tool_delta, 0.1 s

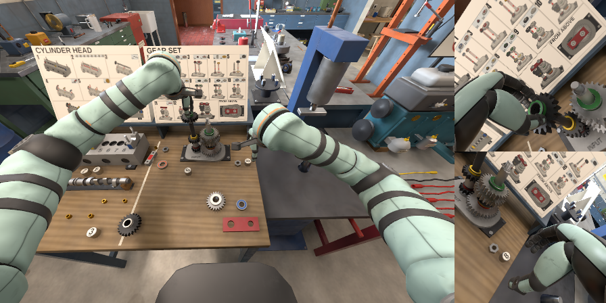R 82 366 328, 0 100 0, -2 0 100, 52, tips 13 7 104, 20 71 105, 5 72 106. L -140 321 472, 0 100 0, 2 0 -100, 20, tips 14 -23 104, 20 -56 105, 4 -56 105. Base. Head -1 41. Camera 548, 0 75 66, 100 0 0

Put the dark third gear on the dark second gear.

R540469516500500500501t500499500i500501500m500500500 L500501511500500500485t504467484i497518493m500517492 B500500500
